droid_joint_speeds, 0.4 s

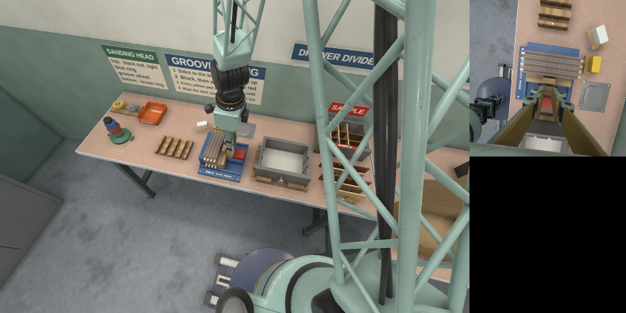R joints -37 35 129 0 16 127, 493 347 104, 0 0 -100, 100 0 0, 20. Torso joints 146. Camera 45 225 761, 51 12 -85, 23 -97 0

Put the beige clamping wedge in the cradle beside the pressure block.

[0.00, -0.15, -0.13, 0.03, 0.28, -0.05, 0.81, 0.001]
